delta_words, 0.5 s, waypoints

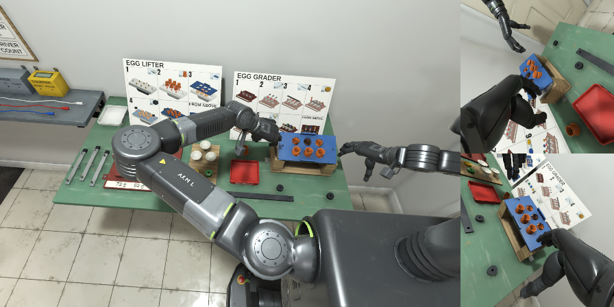R 469 683 453, -5 100 8, -53 -10 84, 96, tips 15 -21 118, 21 99 126, 4 99 125, -12 103 122, -28 101 104. L 154 665 535, 5 91 40, -99 -1 13, 40, tips 15 -20 124, 24 -74 126, 7 -74 125, -10 -40 66, -22 -39 60. Base. Camera 842, 4 81 58, 100 -4 0

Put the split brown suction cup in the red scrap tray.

R right 5 near 1 ccw 1t500496498i500490499m500490500r500492500l500498501 L right 9 away 4 cw 1 open 1t500500500i500500500m500500500l500500499 B500500500
